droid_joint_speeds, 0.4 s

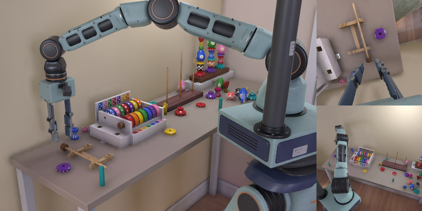R joints -44 67 20 50 -21 66 39, 439 535 71, 0 0 -100, -38 92 0, 42. Torso joints 379. Base. Camera -671 772 591, 82 -44 -36, -47 -88 1

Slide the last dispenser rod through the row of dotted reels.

[0.00, 0.04, -0.01, -0.01, 0.00, -0.03, 0.00, 0.70, 0.000, 0.000, 0.000, 0.000]
